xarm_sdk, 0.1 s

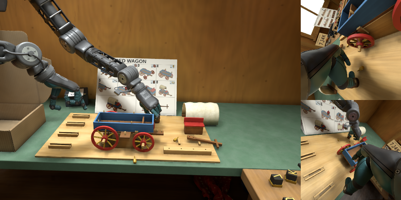R 444 106 987, 0 0 -100, 53 85 0, 44, tips 15 14 110, 15 101 125, 6 43 74, -10 40 66. L 601 423 869, 13 39 -91, -94 33 0, 11, tips 17 -29 106, 18 -65 107, 6 -43 74, -10 -40 66. Base. Camera 1055 -336 1308, -49 79 -37, 84 54 3
right.set_servo_cartesian([443.9, 106.0, 987.1, -179.7, 0.1, 148.2])
right.set_gripper_position(386)
right.move_thumb(15.4, 13.6, 109.8)
right.move_index(15.5, 101.1, 125.3)
right.move_middle(6.2, 43.4, 74.2)
right.move_ring(-9.9, 40.3, 66.1)
left.set_servo_cartesian([601.4, 423.3, 869.2, 179.7, 24.0, -109.3])
left.set_gripper_position(94)
left.move_thumb(17.5, -28.8, 106.4)
left.move_index(17.9, -65.4, 107.5)
left.move_middle(6.3, -43.4, 73.8)
left.move_ring(-10.2, -40.4, 65.9)
base.move(0.0, 0.0, 0.0)

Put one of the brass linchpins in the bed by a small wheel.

right.set_servo_cartesian([444.0, 106.1, 987.2, -179.8, 0.1, 148.2])
right.set_gripper_position(345)
right.move_thumb(16.3, 17.8, 107.1)
right.move_index(15.5, 101.9, 125.2)
right.move_middle(6.1, 43.7, 74.4)
right.move_ring(-9.9, 40.5, 65.7)
left.set_servo_cartesian([600.4, 425.5, 848.2, 179.9, 24.5, -108.9])
left.set_gripper_position(91)
left.move_thumb(17.5, -29.1, 106.4)
left.move_index(17.8, -65.5, 107.5)
left.move_middle(6.3, -43.4, 73.9)
left.move_ring(-10.2, -40.4, 66.0)
base.move(0.3, 0.1, 0.0)
